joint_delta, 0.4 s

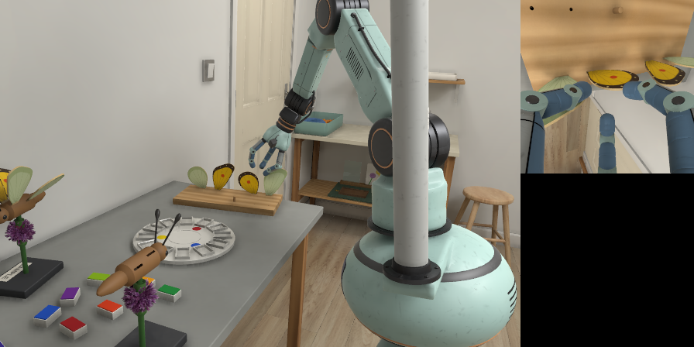R joints 40 34 101 53 36 -70, 482 -297 917, 44 14 -89, 89 -25 39, 38, tips 0 -27 146, 23 14 146, -24 14 147. Torso joints 274. Base. Camera -196 882 1299, 48 -83 -29, -86 -51 4

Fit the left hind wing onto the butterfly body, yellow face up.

R494516496523491481490t500504500i496497500m505497500
